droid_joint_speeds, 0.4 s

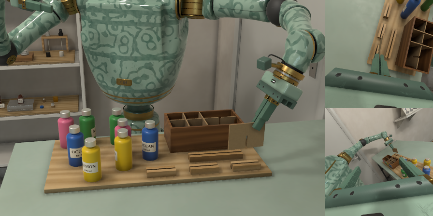R joints 54 30 -12 119 -97 91 -38, 413 -85 1226, -2 98 -18, 98 -2 -19, 110. L joints 104 68 -107 64 -80 84 -98, 541 490 977, 23 -42 -88, -88 -47 -1, 2. Torso joints 315. Base. Camera 1441 506 1370, -89 -25 -38, -27 96 1

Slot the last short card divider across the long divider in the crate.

[0.00, 0.00, 0.00, 0.00, 0.00, 0.00, 0.00, 0.00, 0.24, 0.52, 0.06, 1.07, -0.49, -0.37, 1.52, 1.00, 0.000, 0.000, 0.000, 0.000]
